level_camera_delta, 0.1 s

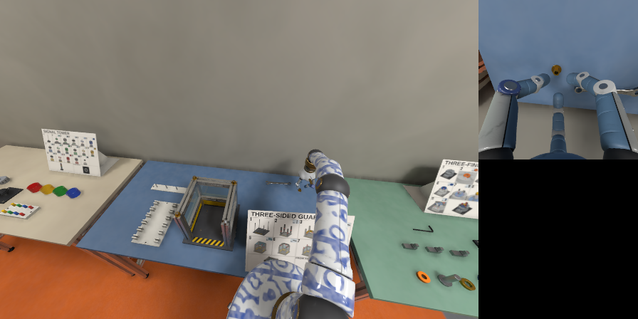R 390 784 630, 1 100 8, -87 -3 50, 30, tips 0 -23 147, 20 11 147, -20 12 147. Base. Camera 852, 0 67 74, 100 0 0

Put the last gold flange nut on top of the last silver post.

R503521504501495499501t500500500i500500500m500500500 B500500500
